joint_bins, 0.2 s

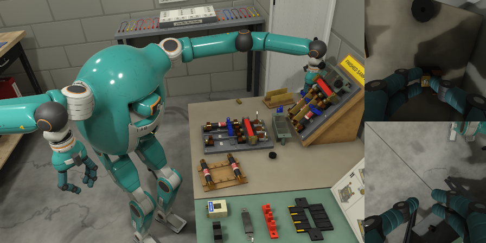R joints 105 121 -65 126 116 -95 -60, 330 -406 172, 0 0 -100, -5 100 0, 17, tips 0 -17 145, 12 16 146, -12 16 147. L joints 89 76 -62 50 85 -84 -132, 600 563 27, 8 12 -99, 61 78 14, 8, tips 0 14 145, 12 -12 146, -12 -11 146. Torso joints 409. Base. Camera 965 -596 772, -59 56 -59, 74 66 -11

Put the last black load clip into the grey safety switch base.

128 129 128 128 128 128 127 33 128 128 128 128 128 128 128 128 128 131 141 127 158 131 121 146 0 128 128 128 128 128 128 128 128 128 128 128 128 128
